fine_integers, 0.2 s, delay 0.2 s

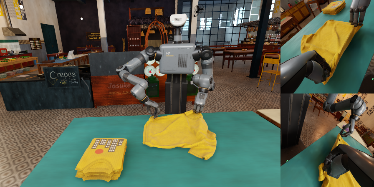R 460 -141 855, -7 -2 -100, -35 94 1, 0, tips 18 44 121, 25 58 124, 6 60 124, -13 54 121. L 370 154 877, -33 -10 -94, -94 17 31, 0, tips 15 -47 121, 24 -56 125, 6 -58 125, -13 -50 121. Base. Camera 1487 41 1367, -92 -24 -32, -24 97 -3
46046,-14106,85523,5533,-30233,93,0,1822,4351,12115,2451,5811,12404,560,6020,12440,-1315,5360,12127,37005,15360,87661,18338,-21375,-1969,0,1503,-4698,12053,2428,-5589,12476,560,-5793,12512,-1283,-4996,12084,0,0,0

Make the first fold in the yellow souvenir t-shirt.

45715,-14225,85030,5495,-30060,84,0,2180,6985,10699,2355,4039,11654,560,4963,11987,-1324,5353,12129,36264,15336,86891,17847,-21325,-2125,0,2110,-7297,10579,2234,-3561,11496,560,-4554,11887,-1291,-4989,12086,4,0,4
